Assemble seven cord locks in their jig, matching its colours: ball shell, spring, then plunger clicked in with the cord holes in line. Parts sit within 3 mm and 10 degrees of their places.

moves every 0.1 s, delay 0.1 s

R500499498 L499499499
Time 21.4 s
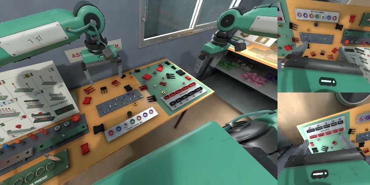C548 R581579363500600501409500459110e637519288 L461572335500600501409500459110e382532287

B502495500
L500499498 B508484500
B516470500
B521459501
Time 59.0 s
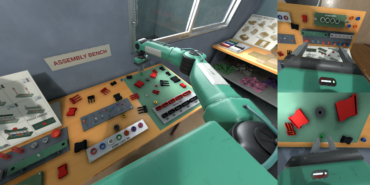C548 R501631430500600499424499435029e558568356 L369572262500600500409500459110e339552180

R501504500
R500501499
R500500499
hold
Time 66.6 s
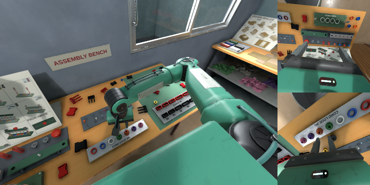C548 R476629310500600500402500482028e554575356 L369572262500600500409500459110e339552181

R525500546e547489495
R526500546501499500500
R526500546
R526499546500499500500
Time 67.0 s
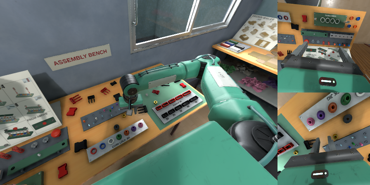C548 R487629331500600500402500481028e575570353 L369572262500600500409500459110e339552181

R526499545500499500500
R526500546
R525500546501499500500
R525500545e519492492
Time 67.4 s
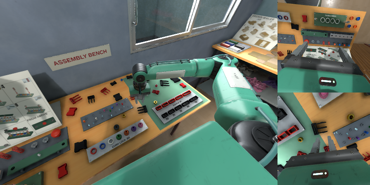C548 R498629351500600500402500480028e589568349 L369572262500600500409500459110e339552181

R524501543500499500500
R522503539
R517507529
R511509518
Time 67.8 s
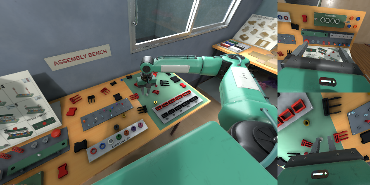C548 R507630368500600499402500479028e597566345 L369572262500600500409500459110e339552181

R505508508
R502506502501499500500
R500504499
R500502499 L501499499
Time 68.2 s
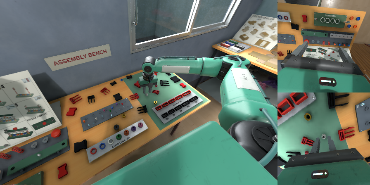C548 R509633372500600500402500478028e598567344 L369572262500600500409500459110e339552181

hold
hold
R501502499
R501506498
R501509498
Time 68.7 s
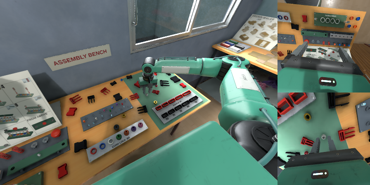C548 R509634372500600500402500478028e598568344 L369572262500600500409500459110e339552181

R501510499
R501507500
R500504500
R500501499
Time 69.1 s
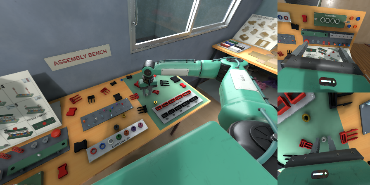C548 R509638372500600500402500478028e598569344 L369572262500600500409500459110e339552181

hold
R501499499500500500488
hold
hold
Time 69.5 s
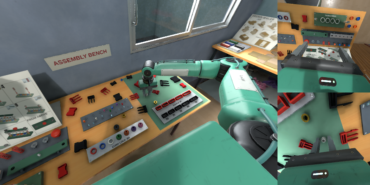C548 R509639372500600500402500478018e597570344 L369572262500600500409500459110e339552181

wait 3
R501494500
R500488499
R499480497500499500500
R497475493500496500500
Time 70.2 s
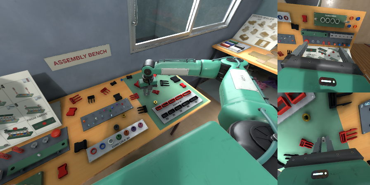C548 R509636371500600500402500478017e598569344 L369572262500600500409500459110e339552181

R492479485500490500500
R487488477500485500500e492494505
R484494473500483500500
R483498472500482500500
